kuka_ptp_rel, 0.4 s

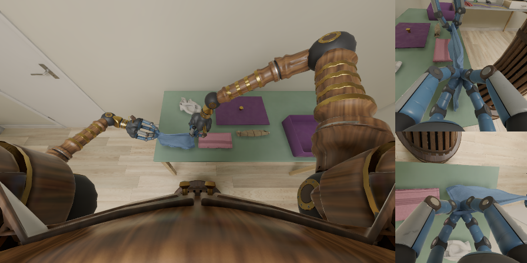R joints 26 94 -128 114 92 -35 33, 482 21 1029, -17 33 -93, 69 71 13, 5, tips 0 -13 176, 11 -3 174, -2 11 175, -12 2 175. L joints 85 59 -114 90 128 -76 33, 482 267 1025, -17 -91 -37, -69 -16 71, 3, tips 0 11 176, 13 0 177, 5 -11 176, -11 2 176. Torso joints 561. Base. Head 0 62. Camera 101 3 1786, 47 0 -89, 0 -100 0

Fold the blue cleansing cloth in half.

R: PTP_REL {A1 -0.03, A2 -2.03, A3 0.29, A4 -3.54, A5 3.35, A6 -1.02, A7 -4.92}
R: GRIP(0.0)
L: PTP_REL {A1 -3.07, A2 -1.10, A3 1.21, A4 -4.34, A5 0.32, A6 -1.70, A7 -1.68}
L: GRIP(0.0)
